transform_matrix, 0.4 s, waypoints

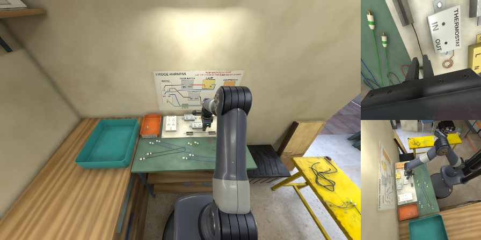R 596 -18 63, 0 0 -100, 100 2 0, 12. Base. Head 0 45. Camera 23 153 728, 71 0 -71, 0 -100 0
matrix: -0.025 1.000 0.000 0.596 1.000 0.025 -0.002 -0.018 -0.002 0.000 -1.000 0.063; gripper: 0.012
base: 0.000 0.000 0.000
head: 0.000 0.786

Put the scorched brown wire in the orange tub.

matrix: -0.042 0.999 -0.001 0.599 0.999 0.042 -0.003 -0.026 -0.003 -0.002 -1.000 0.024
head: -0.003 0.786
